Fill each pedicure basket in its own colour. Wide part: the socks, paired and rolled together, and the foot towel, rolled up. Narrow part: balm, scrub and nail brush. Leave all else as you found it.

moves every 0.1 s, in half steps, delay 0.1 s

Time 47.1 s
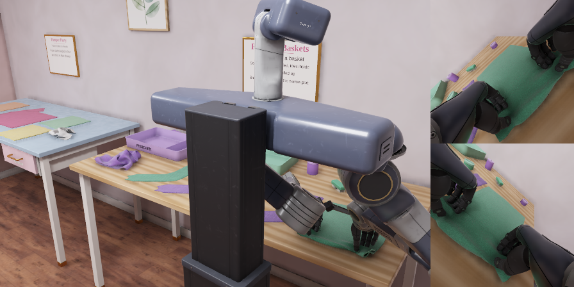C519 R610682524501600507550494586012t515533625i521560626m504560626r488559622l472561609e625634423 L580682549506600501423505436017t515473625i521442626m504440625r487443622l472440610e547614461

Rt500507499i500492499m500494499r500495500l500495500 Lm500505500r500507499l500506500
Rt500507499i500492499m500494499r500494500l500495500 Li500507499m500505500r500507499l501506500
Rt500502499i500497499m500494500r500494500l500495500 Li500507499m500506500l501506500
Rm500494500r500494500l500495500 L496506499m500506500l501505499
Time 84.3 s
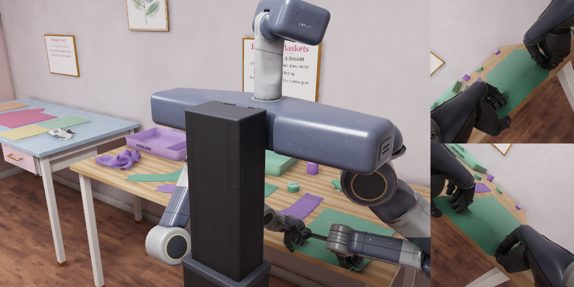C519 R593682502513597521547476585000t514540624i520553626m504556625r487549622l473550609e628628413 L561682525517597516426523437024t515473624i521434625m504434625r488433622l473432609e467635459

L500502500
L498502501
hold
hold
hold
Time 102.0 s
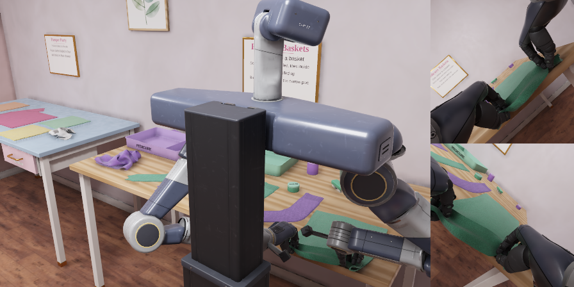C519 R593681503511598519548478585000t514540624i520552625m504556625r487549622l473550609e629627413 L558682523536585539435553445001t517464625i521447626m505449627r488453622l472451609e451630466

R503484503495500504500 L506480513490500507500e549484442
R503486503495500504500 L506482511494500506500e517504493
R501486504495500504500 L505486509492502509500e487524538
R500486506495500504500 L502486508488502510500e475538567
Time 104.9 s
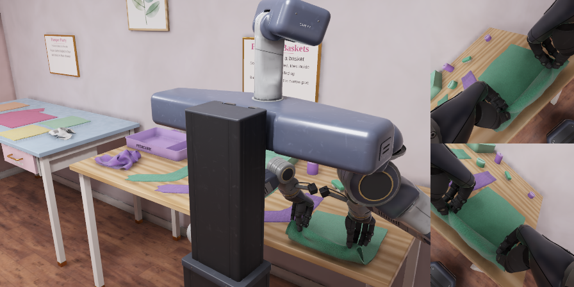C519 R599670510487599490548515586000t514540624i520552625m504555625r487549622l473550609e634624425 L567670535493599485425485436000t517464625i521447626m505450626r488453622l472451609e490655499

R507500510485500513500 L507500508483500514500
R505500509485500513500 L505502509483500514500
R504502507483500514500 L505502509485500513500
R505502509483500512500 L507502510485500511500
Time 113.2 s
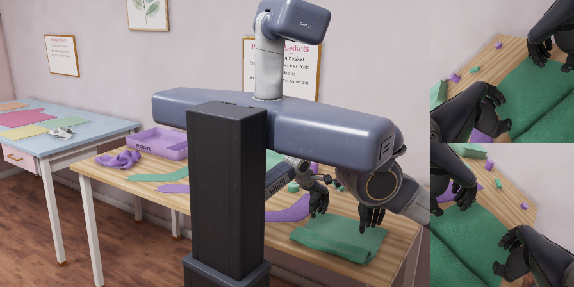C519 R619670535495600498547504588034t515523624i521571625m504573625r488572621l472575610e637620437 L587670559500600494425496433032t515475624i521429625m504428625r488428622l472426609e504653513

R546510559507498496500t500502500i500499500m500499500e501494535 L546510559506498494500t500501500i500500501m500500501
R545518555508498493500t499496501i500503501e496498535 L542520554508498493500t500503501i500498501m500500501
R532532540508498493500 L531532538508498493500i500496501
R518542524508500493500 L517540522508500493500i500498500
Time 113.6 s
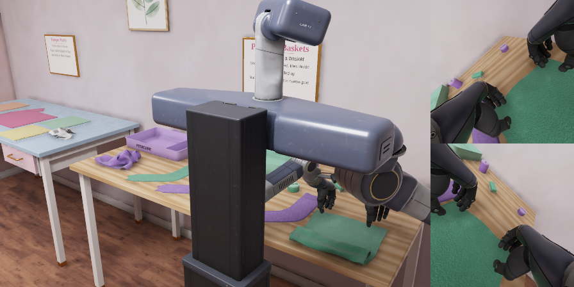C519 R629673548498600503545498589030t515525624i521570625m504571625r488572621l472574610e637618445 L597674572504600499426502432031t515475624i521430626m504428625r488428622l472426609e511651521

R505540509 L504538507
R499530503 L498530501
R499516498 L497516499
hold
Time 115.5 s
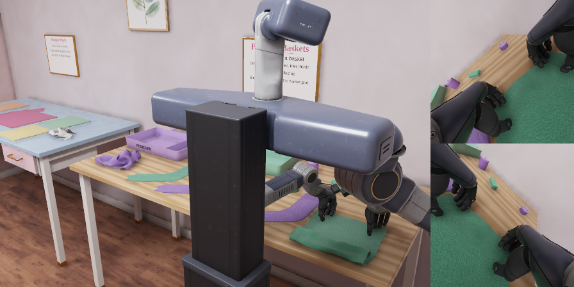C519 R631682550500600506545495589034t514522624i521571626m504571625r488572621l472574610e634623447 L599682574506600501426505433034t515477625i521429626m504428626r488428622l472426609e509651520

L500508500t500501500
hold
hold
R497506499 L497508499m500500499
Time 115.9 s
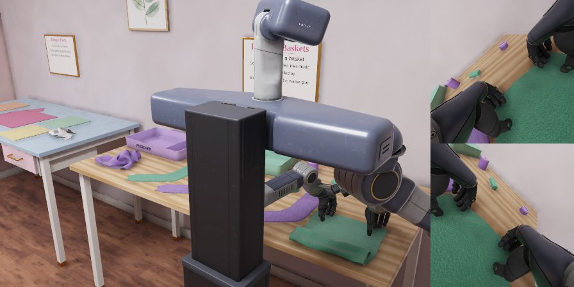C519 R631683550500600506545495589034t515522624i521571626m504571625r488572621l472574610e634623447 L599683574506600501426505433035t515478624i521429626m504429626r488428622l472426609e510651520

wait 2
Rt501503500i500495499m500496500r500496500l500496500 Lt500496500i500505500m500504500r500504500l500504500
Rt501504500i500494499r500495500 Lt500495500i500506500r500505500l500505500
R500508500i500494500m500496500l500495500 Li500506500r500505500l500505500
R500508500t501504500m500495500r500495500l500495500 Lt500495500i500506500m500504501r500505500l500505500
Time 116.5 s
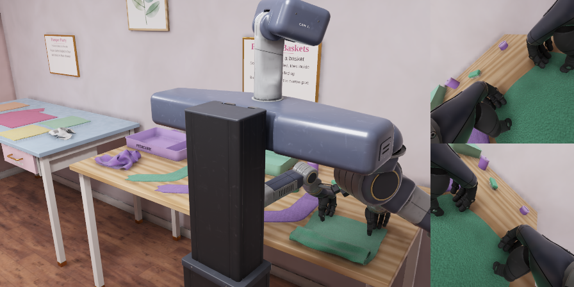C519 R631683550500600505545495589029t514523624i521567625m504568625r488568621l472571610e634623447 L599683574506600501426505433029t515476625i521433626m504432625r488432622l472430609e510651520

Ri500496500r500495500l500495500 Lt500495500i500506500m500504501r500505500l500505500
Rt500505500i500495500m500495500l500494500 Lt500495500i500506500m500504500r500505500l500505500
Rt501500500i500495500m500495500r500495500l500494500 L498510501t500494500i500507500m500506500r500505500l500505500
R500506500i500495500m500495500r500495500l500494500 Lt501494500i500507500m500506500r500505500l500505500
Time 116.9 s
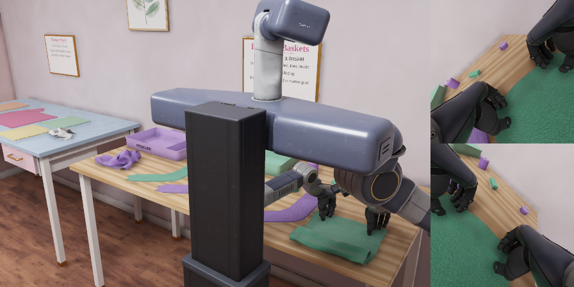C519 R631683550500600505545495589023t514524624i521562625m504563625r488563621l472564610e634623447 L599683574506600501426505433021t514473625i521439626m504436626r488438622l472436609e510651520

Ri500494500m500495500l500494500 Lt501496500i500507500r500505500l500505500
Ri500494500m500495500r500495500l500494500 L498508501t500499499i500508499m500506499r500505500l500505500
R499508498i500494500m500495500r500495500l501494500 Li500508498m500507499r500505500l500505500
Ri500494500m500495500r500495500l501494500 L497508499i500508498r500505500l500505500
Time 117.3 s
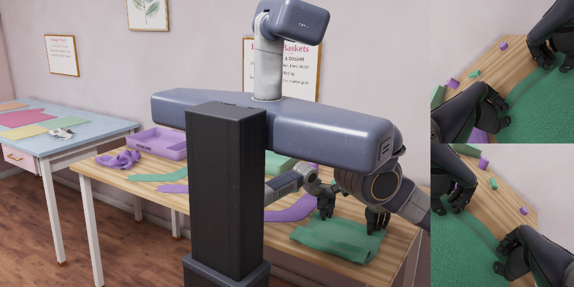C519 R631683550500600506545495589018t514523624i521556626m504558626r488557622l472557610e634623447 L599683574506600501426505433013t515472625i521447626m504442626r488444622l472442609e510651520

Ri500493499m500494500r500495500l500494500 Lm500505500r500505500l500505500
Ri500493498m500494499r500495500l500495499 L497508499m500505500r500505500l501505500
Rm500494499r500495500 Lm500506500r500505500l501505500
Rm500494499r500495500 Lm500506499r500504500
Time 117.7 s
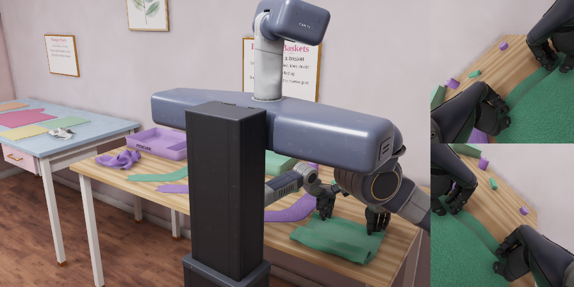C519 R631683551500600506545495589012t515523624i521548625m504553626r488551622l472550609e634623447 L599683574506600502426506433009t515473624i522452625m504447626r488450622l472448609e510651520

Rt500504500i500501500m500498499 L496510499t501496500m500502499
Rt501513498i500498499m500497498 Lt501487498i499506498m500503498
Rt502522495i499493497m500495497 Lt502479494i498510495m501504497
R499508498t502525493i499489496m500493497 Lt503474492i498513494m501506497
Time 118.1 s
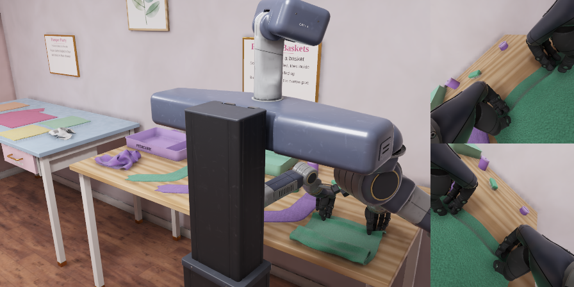C519 R631683550500600506545495589005t515529624i521547624m504551625r488547622l472549609e634623447 L599683574506600502426506433004t515470624i521453625m504450625r488453622l473451609e510651520

Lm501506497
Rt502520493i498487495m501495498 Lm500505498
R500508500t502521493m501494498
Rm501493498 Lt503478492
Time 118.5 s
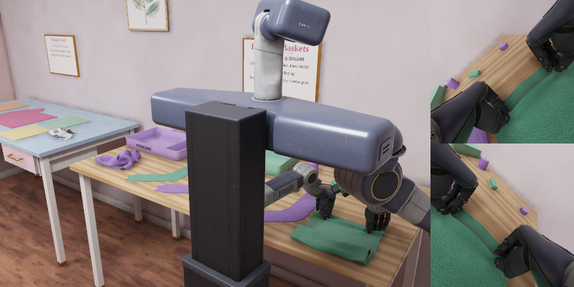C519 R630683550500600506545495589000t515533623i521548625m504547624r488547622l472549609e634623447 L599683574506600502426506433000t514467624i519452625m504451625r488453622l473451609e510651520

R501508497i500486494 Lm500506497
Rt504521493 L496512501
R501508497
Rt503522493
R499508498
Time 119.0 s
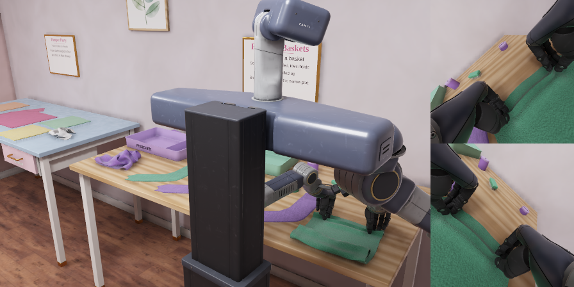C519 R631683550500600506545494589000t515533624i521548625m504547625r488547622l472549609e634623447 L600683574507600502426506433000t514467624i519452625m503452624r488453622l473451609e510651520

R499506498
hold
Rt503522492 L496510499
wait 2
R500490500 L497496503
R503472501 L497478505
R506450505 L499452509t503478492
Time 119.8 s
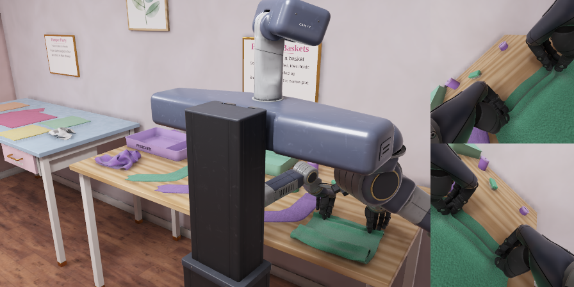C519 R631681551500600506545495589000t515533624i521548625m504547626r488547622l472549609e634623447 L599682574506600501426505433000t514467624i519452625m503453624r488453622l473451609e510651520

R506432505e519468507 L501430508500498500500
R506424506e520460510 L503424510
R509424508e519462513 L506426511t503478492
R512428511e516464516 L507428515501500502500
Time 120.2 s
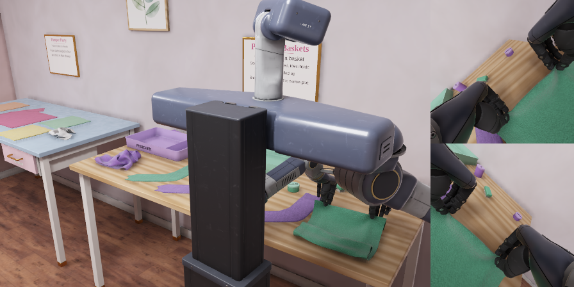C519 R632667552500600506546495589000t515533624i521548625m504547626r488547622l472549609e638617448 L600667576506600501427505432000t514466624i519452625m503453624r488453622l473451609e514649524

R513430515500500500500e514464519 L510428518
R514430519e512462519 L511428522502500499500
R516430518502500499500e510462520 L513430521
R517430520e509462520 L513430521502500499500
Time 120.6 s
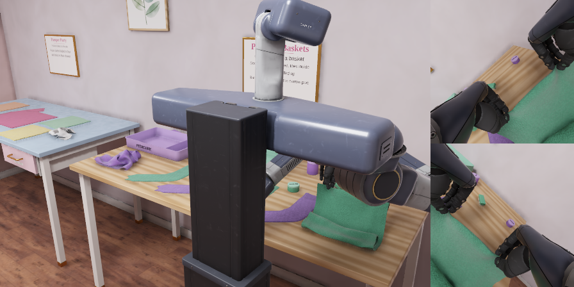C519 R635652556500600506546494589000t515533624i521548625m504547626r488547622l472549609e641609452 L603652580506600502427506432000t514466624i519452625m503453624r488453622l473451609e521644531

R517430520e506462525 L513432521502500499500
R517430520501500497500e505462523 L514432523
R517430520e503462524 L516430522502500499500
R519432521e502460525 L516430522
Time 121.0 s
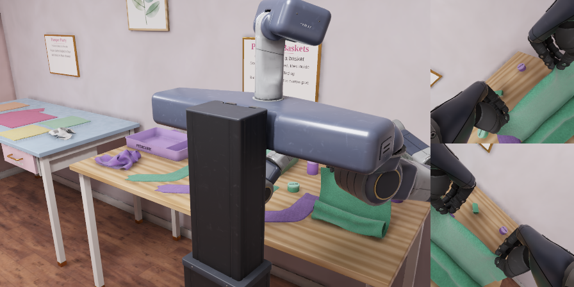C519 R639637561501600508545493589000t515533624i521548625m504547626r488547622l472549609e642601456 L607637585506600503427507432000t514466624i519452625m503453624r488453622l473451609e528637538

R519432521502500499500 L516432524501500497500
R520432523 L517434526
R521434525501500497500 L517434528504500499500
R524436528503500497500 L520434529504500499500
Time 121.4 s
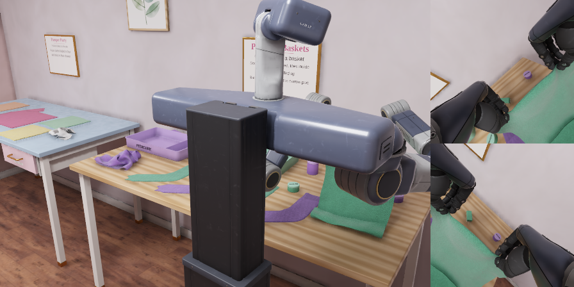C519 R643622566501600508545492589000t515533624i521548625m504547626r488547622l472549609e642592461 L611623590507600504427508432000t514466624i519452625m503453624r488453622l473451609e535627544

R526436529 L520436531
R527438531503502497500e488456533 L521438533503500497500
R525438532 L522440535
R527438531503500497500 L524440534503500497500
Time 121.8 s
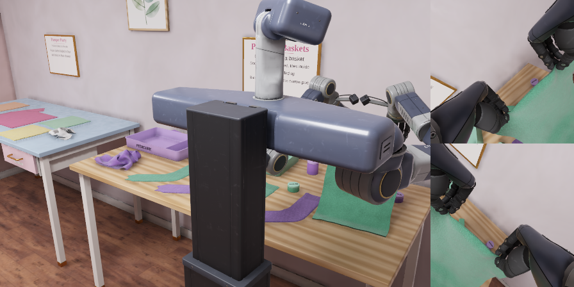C519 R648609573503599510546489588000t515533624i521548625m504547626r488547622l472549609e640584468 L616609597508599506427510432000t514466624i519452625m503453624r488453622l473451609e541614549

R526440529 L524440534
R523446526503500497500 L520446529504500499500
R519456521 L516454524
R515466514 L512464517503500497500
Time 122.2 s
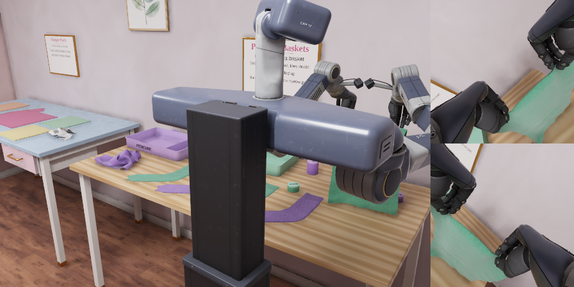C519 R653597580504599512545487588000t515533624i521548625m504547626r488547622l472549609e636576475 L621597604509599507427512433000t514466624i519452625m503453624r488453622l473451609e545601553

R511474509 L506474513
R508488504 L502488508
hold
hold
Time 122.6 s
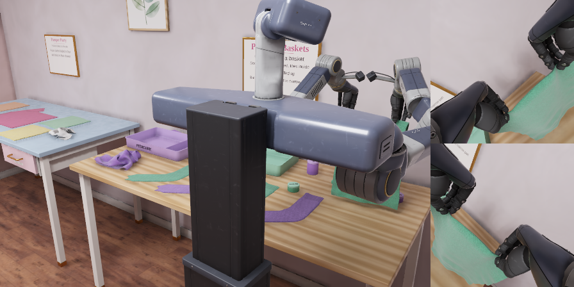C519 R655592582504599512545487588000t515533624i521548625m504547626r488547622l472549609e633572479 L623593607510599508427513433000t514466624i519452625m503453624r488453622l473451609e547594553

hold
R501500496
hold
hold
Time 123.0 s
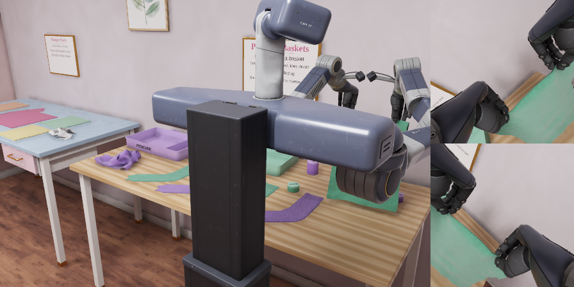C519 R655592582504599512545487588000t515533624i521548625m504547626r488547622l472549609e633572479 L623593607511599508427513433000t514466624i519452625m503453624r488453622l473451609e547594553

hold
hold
hold
hold
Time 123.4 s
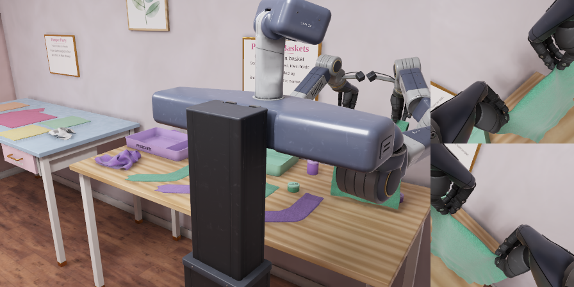C519 R655592582504599512545487588000t515533624i521548625m504547626r488547622l472549609e633572479 L623593607511599508427513433000t514466624i519452625m503453624r488453622l473451609e547594553

hold
hold
hold
hold
